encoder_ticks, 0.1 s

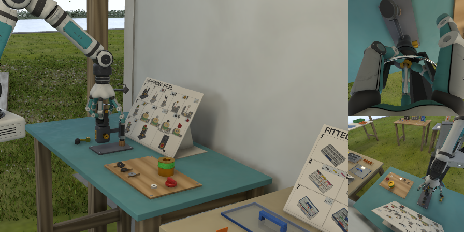R joints 19 15 116 0 49 156, 496 -147 136, 0 0 -100, -100 -10 0, 21, tips 0 -18 132, 89 -29 145, 11 15 132, -11 15 131, -89 -29 145. Torso joints 675. Camera -685 -1595 655, 72 64 -26, 67 -74 4
2261,2216,3372,2048,2601,3818,21,0,-18,132,89,-29,145,11,15,132,-11,15,131,-89,-29,145,675

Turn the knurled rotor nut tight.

2261,2216,3371,2048,2601,3919,19,0,-18,132,89,-29,145,11,14,132,-11,15,131,-90,-29,145,675
